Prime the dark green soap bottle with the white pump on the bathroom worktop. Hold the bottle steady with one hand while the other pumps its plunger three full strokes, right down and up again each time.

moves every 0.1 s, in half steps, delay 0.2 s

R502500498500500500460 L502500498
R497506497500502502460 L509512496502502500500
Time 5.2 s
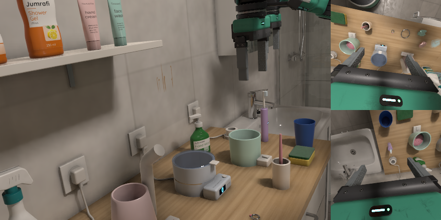C516 R597537537500600500440500420110e676502582 L548539425501600501439501420110e588479341

R489512493500504502460 L518528492503502503500
R478520487497508503460 L528550486505504505500
R468526480497510505460 L535568479509506506500
R460530479497512505460 L542580477511508507500
R454534475497514505474 L549588476512510509500
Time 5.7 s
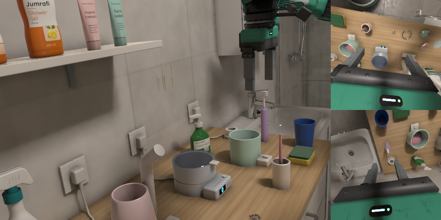C516 R594539536499600499437498422045e674503581 L551544424499600503438502422110e588484337

R461528481497512505500 L542578485512510509500
R474520488497508503500 L531554499511510507500e501618469
R483514494497506503500 L521536505509508506500e516518485
R487514495497506503500 L521532505507508506500e530446484
R487512493499506504500 L520532501507508506500e531440489
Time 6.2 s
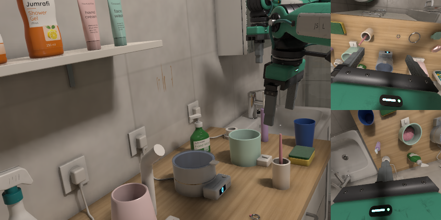C516 R583546530495600496429493430000e667507577 L562565421493598516430506429110e589517323

R482512490499506504500 L521534507511508507500
R467520484497510505500 L517540524518514510500
R455528483495514505500 L512542546523520516500
R447532482494516507500 L499532569525522516500
R447528482496516507500 L482520586525520516500
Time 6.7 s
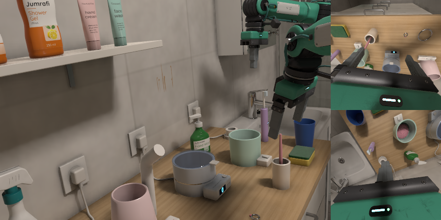C516 R576551528491599494424489436000e663509574 L567574425487595528423508437110e595507320

R446526484496516507500 L468512593525518516500e444662537
R448526484494516507500 L460506595524518514500e451674554
R448526486494516507500 L455504598520516513500e452658573
R447524488496516509500 L453510598518514512500e461634581
R445524488496516509500 L449514599518514512500e466608587
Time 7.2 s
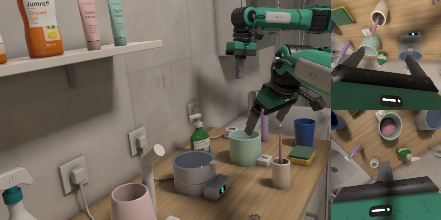C516 R561558523485598491416482448000e654514567 L559578449482584551411509455110e584540328

R445522489496516507500 L448518595516512510500
R443520489496516507500 L446522592514510509500
R443518489494516509500 L445526588514510509500
R443518491494518509500 L443532588514510509500
R442516495496518509500 L444536586512510509500
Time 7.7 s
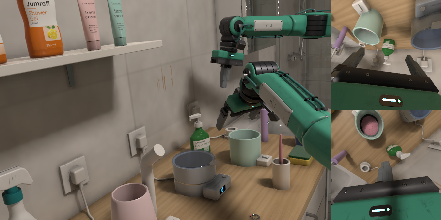C516 R545564520477597490411475462000e646518557 L545583476482574565406506467110e575568350

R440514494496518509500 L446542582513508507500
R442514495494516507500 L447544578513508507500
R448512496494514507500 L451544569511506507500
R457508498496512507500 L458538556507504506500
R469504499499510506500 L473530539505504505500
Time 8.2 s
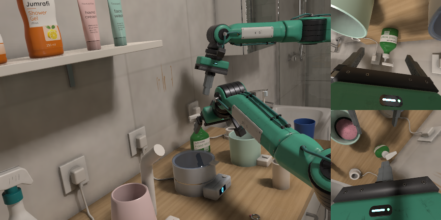C516 R528568518470595489408468478000e637522543 L530593499484565575403502477110e572581371

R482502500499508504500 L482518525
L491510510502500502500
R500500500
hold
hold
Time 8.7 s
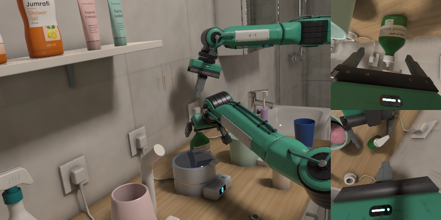C516 R522569518466593490408465485000e633523533 L524598507484562577402500479110e572585381

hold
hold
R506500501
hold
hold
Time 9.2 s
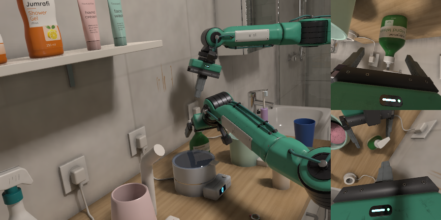C516 R522569518466593490408465485000e633523533 L524598507483562577402500479110e572585381

hold
L499514506500496500500
L493528513498492500500
L490540518496490499500
L488544518496488499500
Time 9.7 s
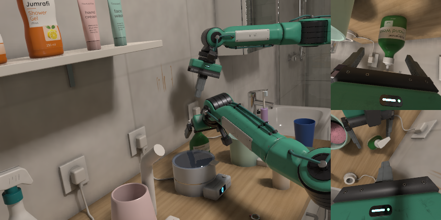C516 R522569518466593490408465485000e633523533 L524600507482562577403500477110e572585381

L490542516498488500500
L491536510498490500500
L496528507498494500500
L499518504
L502510502500498500500
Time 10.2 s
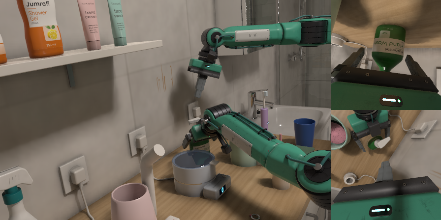C516 R522569518466593490408465485000e633523533 L520611511476564573405500468110e574589387

hold
hold
hold
L502500500500500500460
L502500500500500500460
L502500500500500502460
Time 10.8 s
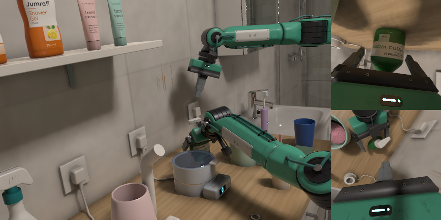C516 R522569518466593490408465485000e633523533 L520612512475564573406500467110e574590388

L502500498500500502460
L502500498500500500490
L502500500500500500490
L502500500500500500490
hold
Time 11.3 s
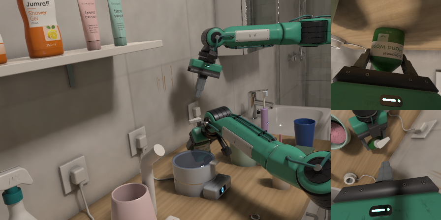C516 R522569518466593490408465485000e633523533 L520612512475564573406500467076e574590388

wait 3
R502504498 L503492503500502500500
R500510498 L504484509500504500500
R499516496 L507478524500506500500
R497520495 L508480537500508502500
R497522493 L510492539500510502500
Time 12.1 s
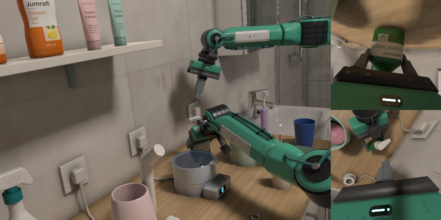C516 R521571518466593490408465485000e633524533 L520611513477564573405501469076e574589389

R497522493 L508506535502508500500
R499516496 L507514524502506500500
R500510498 L505514513500504500500
R502506498 L505510505
R502504498 L504508501500502500500
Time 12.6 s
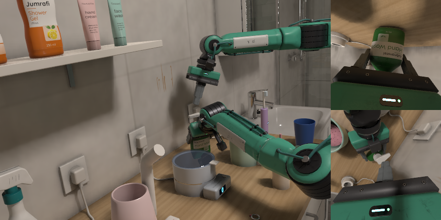C516 R520576517466593490408465485000e632526529 L521611522481564575403500476076e573589397

hold
hold
hold
R504516499
R504530499
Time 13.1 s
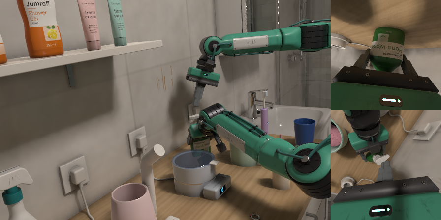C516 R519576516466593490408465485000e631527528 L522612522482564575403500477076e573589398

R504540501
R504540501 L502502500
R504540501
R504538499
R504534501
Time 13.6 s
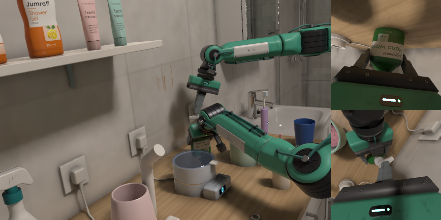C516 R520585516466593490408465485000e631531528 L522612522482564575403500477076e573589398

R504534501
R504528501
hold
hold
R504508501
R504492501
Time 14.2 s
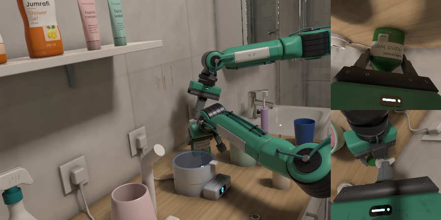C516 R520589516465593490408464485000e631534528 L522612522482564575403500477076e573589398

R504482501
R504478499
R504484499
R504494501
R504514501
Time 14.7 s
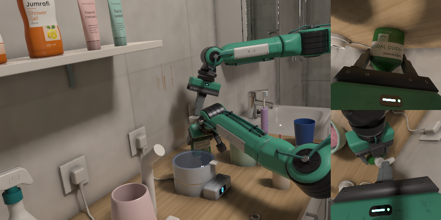C516 R520585516466593490408464485000e631532528 L522612522482564575403500477076e573589398

R504530499
R504538499
R504540501
R502534500
hold
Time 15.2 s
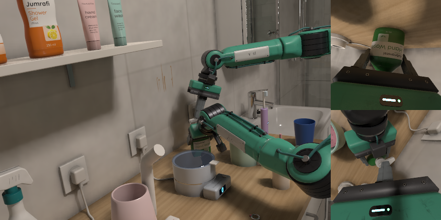C516 R520589516465593490408464485000e631533528 L522612522482564575403500477076e573589398

R502514500
R504496501
R504482499
R504476499
R502482498
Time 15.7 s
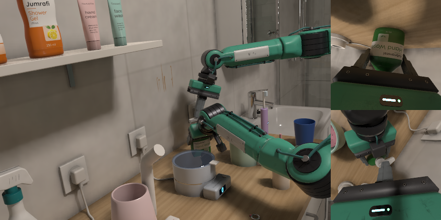C516 R520588516465593490408464485000e631533528 L522612522482564575403500477076e573589398

R502494498
R504514501
R504530501
R504538501
R504540501
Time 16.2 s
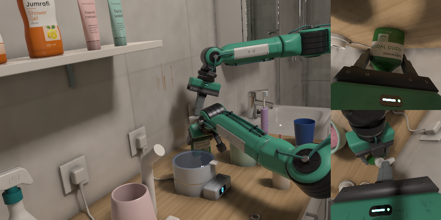C516 R520586516466593490408464485000e631532528 L522612522482564575403500477076e573589398

R504534501
hold
R504514501
R504496501
R504482501
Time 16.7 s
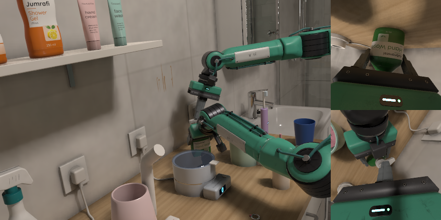C516 R520589516465593490408463485000e631534528 L522612522482564575403500477076e573589398

R504476501
R504484501
hold
hold
hold
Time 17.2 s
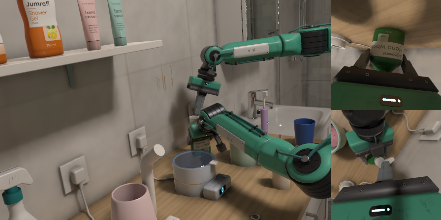C516 R520585516466593490408465485000e631531528 L522612522482564575403500477076e573589398

R504490499 L502502500500500500534
R504480499
R506470499
R509464498 L502498498
R513456499 L505488487
R517454498 L508476473
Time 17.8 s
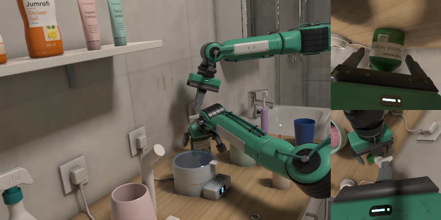C516 R520581516466593490408465485000e632529529 L522613523483564575403500477110e573589398

R520454494 L514460456
R522456493 L517446442
R527458492 L518436430
R530460493 L521432427
R532462493 L521430425500500502500
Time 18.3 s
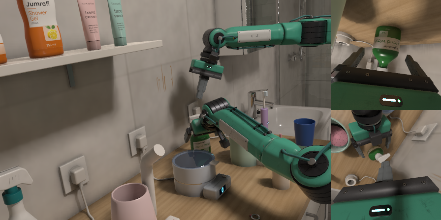C516 R524569515466593490408465485000e634522536 L524605513482564575403500477110e572587389

R533464491 L520430429
R531468491 L519436437
R528476492 L518448447
R521484497 L513464462
R515490497 L508476475
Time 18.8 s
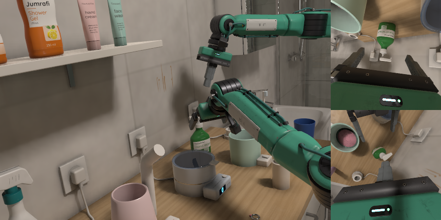C516 R531558513466593490408464485000e639517545 L528587494482564574403500476110e571579370

R509496498 L507488489
hold
L502500500
hold
hold
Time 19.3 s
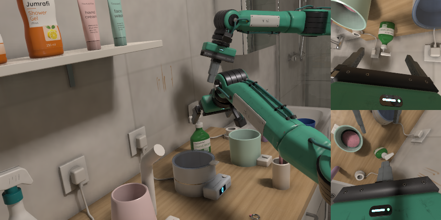C516 R534556512466593490408465485000e640515547 L530581488482564574403500476110e571575364

hold
hold
hold
hold
hold
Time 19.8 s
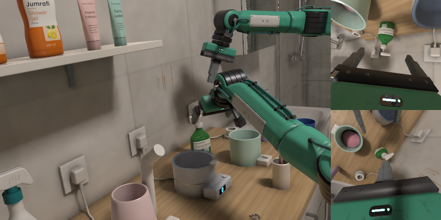C516 R534556512466593490408465485000e640515547 L530581488482564574403500476110e572575364

hold
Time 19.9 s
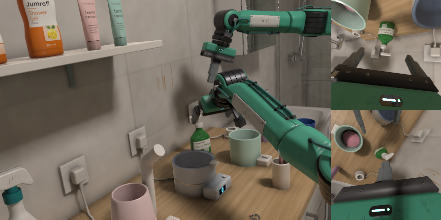C516 R534556512466593490408465485000e640515547 L530581488482564574403500476110e572575364

hold
hold
hold
hold
hold
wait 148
done
